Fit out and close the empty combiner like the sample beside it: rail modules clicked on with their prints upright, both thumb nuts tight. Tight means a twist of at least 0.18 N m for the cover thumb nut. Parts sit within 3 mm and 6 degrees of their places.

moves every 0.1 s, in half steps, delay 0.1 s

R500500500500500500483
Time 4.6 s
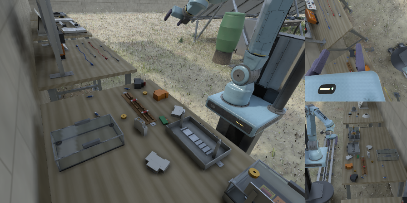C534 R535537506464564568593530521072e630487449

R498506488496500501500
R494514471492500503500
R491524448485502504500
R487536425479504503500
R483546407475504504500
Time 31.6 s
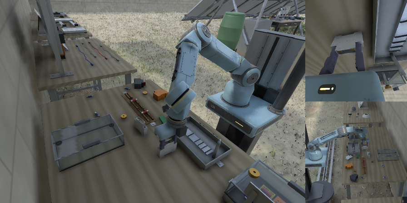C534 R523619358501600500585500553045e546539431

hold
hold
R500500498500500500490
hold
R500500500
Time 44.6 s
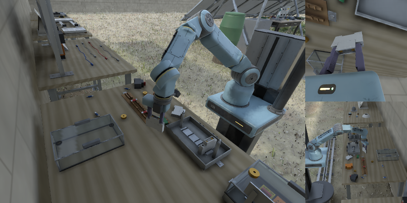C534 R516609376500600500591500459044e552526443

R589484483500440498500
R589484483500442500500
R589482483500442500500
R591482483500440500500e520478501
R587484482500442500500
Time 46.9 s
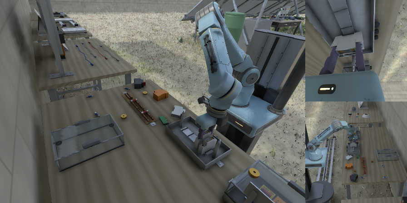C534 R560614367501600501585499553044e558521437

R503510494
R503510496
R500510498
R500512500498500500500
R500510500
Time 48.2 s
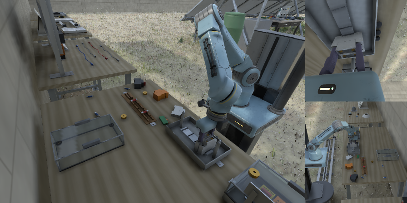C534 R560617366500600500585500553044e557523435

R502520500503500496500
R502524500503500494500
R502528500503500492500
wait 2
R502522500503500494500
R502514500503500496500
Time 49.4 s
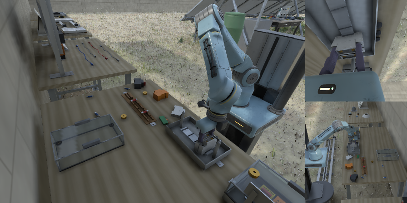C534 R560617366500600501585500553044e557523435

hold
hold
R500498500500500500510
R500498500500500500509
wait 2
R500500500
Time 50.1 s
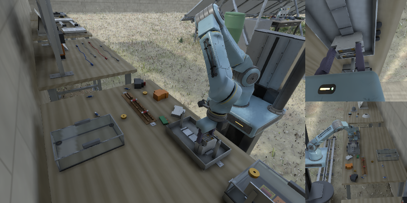C534 R560617366500600501585500553054e557522435

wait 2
R502494500
R504484503
R504470503
R502458500
R500456500496500501500e513482520
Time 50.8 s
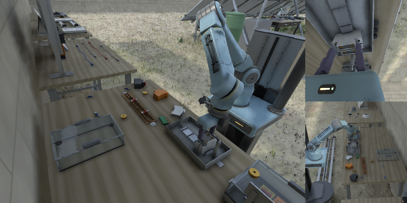C534 R561611366500600500585500553054e560519437

R498458500491500505500e515478524
R496456497484500512500e526468530
R499454494477500519500e537458536
R499458496475500519500
R497464495478500515500
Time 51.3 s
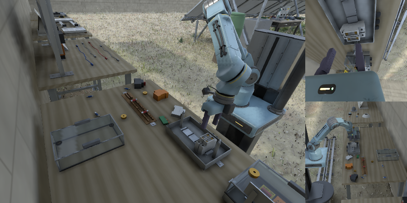C534 R560598365487597482583521551054e567510446

R499472496484500512500
R500480498489500508500
R500490498
hold
hold
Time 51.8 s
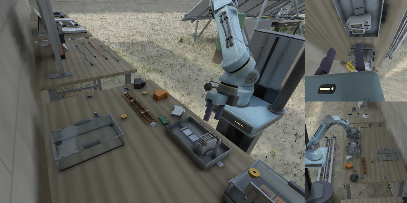C534 R560594365482595475582528549054e572506449

hold
B500501500
B500508500
R500500500 B500521500
B500535500
B500547500
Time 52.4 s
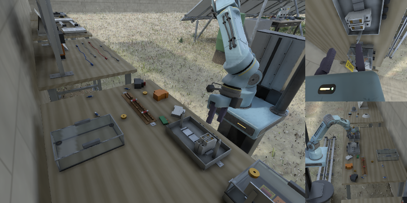C534 R564594358482595475582528549054e576506442

B500554500
B500557499
B500555499
B499548500
B499537500
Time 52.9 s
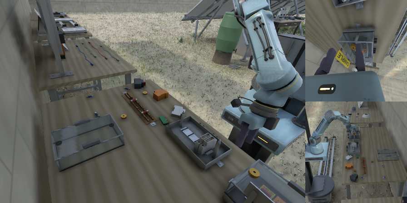C534 R579595333482595475582528549054e592506418

B500523500
hold
hold
hold
hold
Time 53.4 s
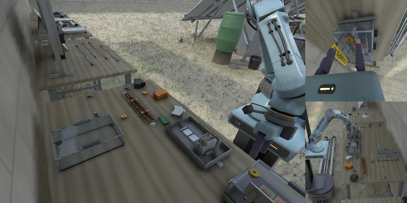C534 R582594329482595475582528549054e594506413

hold
hold
hold
R493504519500496502503
R486510540499492504500
R476518565503488507500
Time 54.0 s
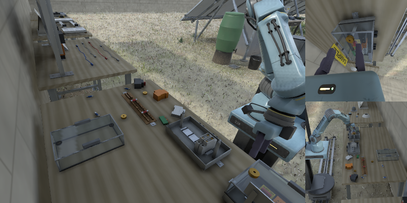C534 R581595331482595475581529551057e595506417

R470522581506484511500
R464526598514482518500e521486548
R460528607521482521500
R458528607523482522500
R458528607525482522500
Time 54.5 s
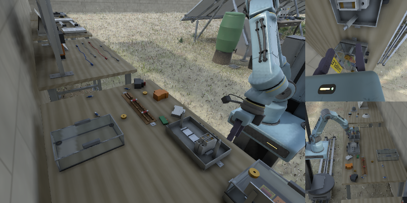C534 R570602359470594484566533568057e601501428

R460528609527484520500
R458528609527484520500e516492514
R458526609527484520500e506496515
R458526609530484518500e500502516
R460526607530484518500e491506517
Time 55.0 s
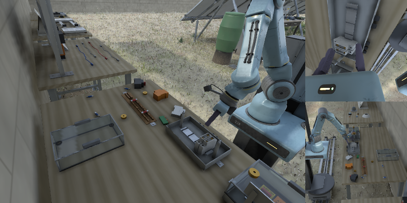C534 R560609385455589500550526583057e605499432

R460526607530484518500e482512524
R461524601530486516500e476516527
R462524595528488516500
R468520582524488514500
R474516567521490511500
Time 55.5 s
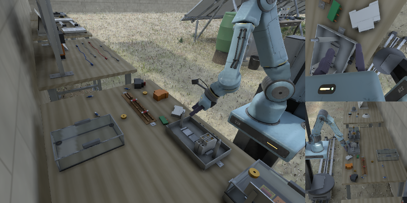C534 R549616413441579516536508593057e599504439

R481510548515494510500
R485508536511496508500
R491504519
hold
hold
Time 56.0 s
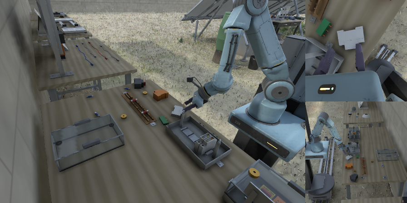C534 R545618423435573521531501595057e596506442

hold
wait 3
R502512502502502500500
R503526507502504500500
R501534506
R501534506500504500500
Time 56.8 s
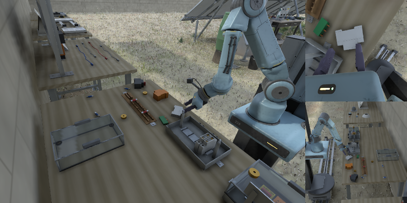C534 R545622424436573523533500594057e591510442

R500528502
R498522500
R498518500
R498514500
hold
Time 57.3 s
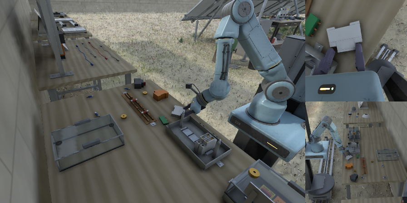C534 R545628424436573524534500594057e585516443

hold
R500500498500500500481
hold
R500500500
hold
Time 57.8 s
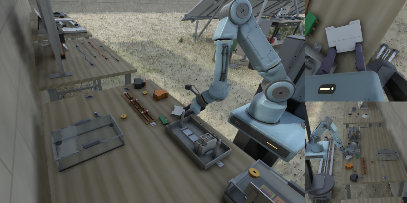C534 R545629424436573524534500594045e585516443

hold
hold
hold
R500500500500500500490
hold
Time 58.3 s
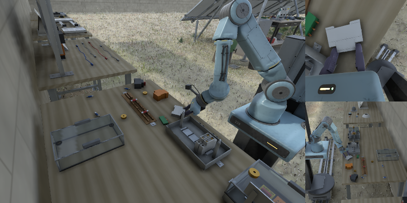C534 R545629424436573524534499594044e585516443

hold
hold
hold
R500490500
R498478498
R489462492496500497500
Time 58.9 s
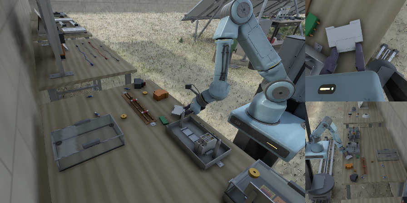C534 R544626424436573524534500594044e587514442

R474452486493502495500e548462501
R461452478487504490500
R450458468482504487500
R445462460480506485500e520484489
R454472455478508483500e501500504
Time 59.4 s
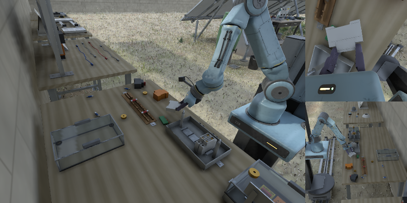C534 R534615417445582516538508592044e597506441

R463482450475508480500e486514526
R465486446473508478500e473530545
R465490438470510473500e458550554
R465492424462514466500e442566552
R466496416461516462500e434576539
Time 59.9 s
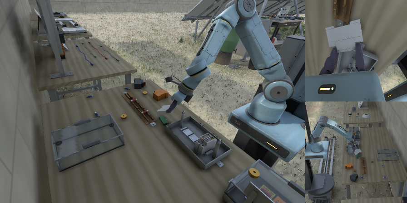C534 R524611400467594495550522584044e587516452

R472500417461516460500
R474502415462516458500
R478500416464516456500
R486502417466516453500
R493504422467516451500
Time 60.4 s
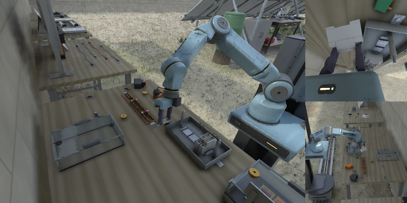C534 R519611377504594465571522567044e570539453

R502506428467516451500
R512506433469514451500
R518506446474510458500e469572493
R518508460481508465500e476562497
R516510472488506474500
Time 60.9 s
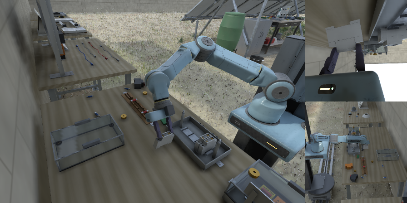C534 R522613361534573441584504554044e559559450

R509512481492504485500
R505508491495502493500
hold
hold
hold
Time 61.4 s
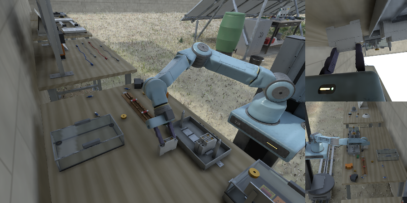C534 R523615358538568438585500552044e558563449

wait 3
R500502500500500498500
R500504500
R498508500500500498500
R498508500
R500510500
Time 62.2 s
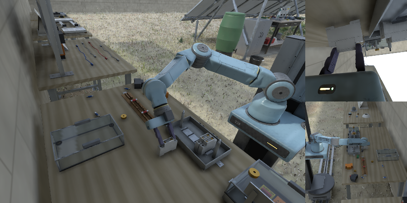C534 R523617358539568438585499552044e558564449

R500510500
R500508502
R500508500
R500510500
R500500500
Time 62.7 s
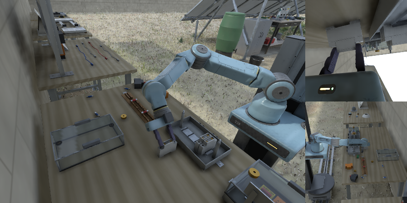C534 R523618358539568438585499552044e557565449

hold
hold
hold
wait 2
R500500500500500500510
hold
